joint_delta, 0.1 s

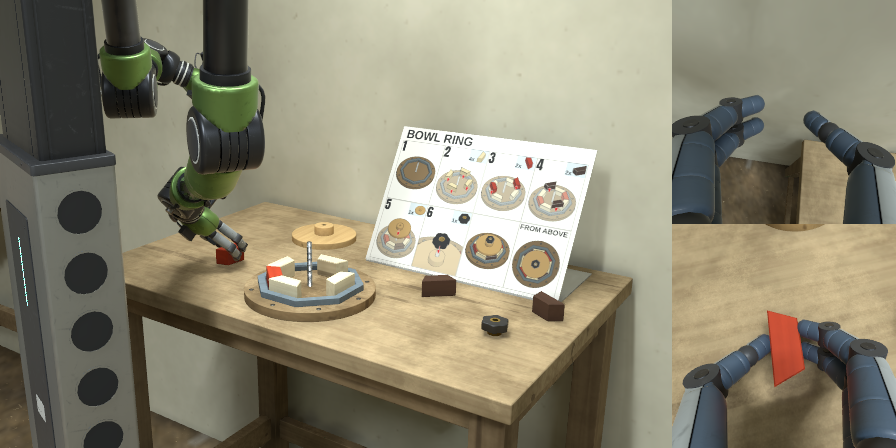R joints -79 2 66 135 22 -4, 287 221 28, 68 9 -73, 18 -98 4, 21, tips 0 -19 145, 12 20 146, -12 20 146. L joints 62 8 93 63 -88 37, 481 619 262, 74 35 -57, 42 -91 0, 36, tips 0 27 145, 12 -26 146, -12 -26 146. Torso joints 807. Base. Camera -436 -1231 600, 54 79 -31, 83 -56 0

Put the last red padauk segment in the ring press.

R500500500500500500485t500512496i500490496m500490496 L500500500500500500499t500500500i500501500m500500500 B500500500
